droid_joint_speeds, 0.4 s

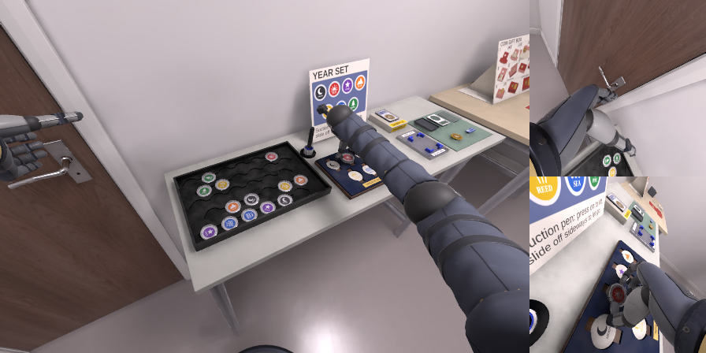R joints 63 26 -51 54 18 -93 86, 696 -364 905, 0 0 -100, 34 -94 0, 26, tips 16 19 107, 16 75 107, 7 45 63, -10 42 56, -22 41 51. L joints 79 74 -51 141 -129 103 -8, 483 321 1213, 89 -26 -37, -10 -91 40, 96, tips 15 12 123, 21 -106 124, 4 -106 125, -13 -107 122, -28 -104 102. Torso joints 712. Camera 131 -8 1425, 69 -7 -72, -10 -99 0

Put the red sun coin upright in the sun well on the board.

[0.01, -0.05, -0.01, -0.09, -0.04, -0.01, 0.07, 0.89, 0.000, 0.000, 0.000, 0.000, 0.000, 0.000, 0.000, 0.000, 0.000, 0.000, 0.000, 0.000, 0.000, 0.000, 0.000, 0.00, 0.01, 0.00, 0.00, 0.00, -0.01, 0.00, 0.00, 0.000, 0.000, 0.000, 0.000, 0.000, 0.000, 0.000, 0.000, 0.000, 0.000, 0.000, 0.000, 0.000, 0.000, 0.000, 0.000]
